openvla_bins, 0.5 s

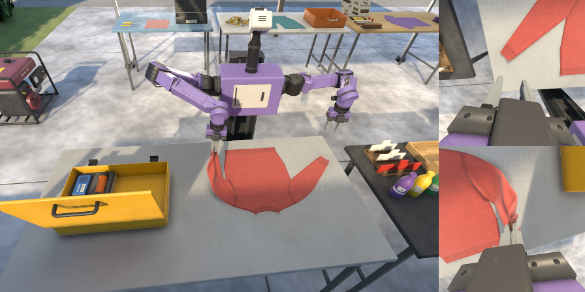R -25 10 1177, -12 77 62, -99 -10 -6, 5. L 572 -84 1234, -3 71 70, -99 -13 9, 39. Base. Camera 999, 3 -71 -70

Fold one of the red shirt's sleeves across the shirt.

139 126 128 124 118 125 18 128 128 128 128 128 128 106 128 128 128
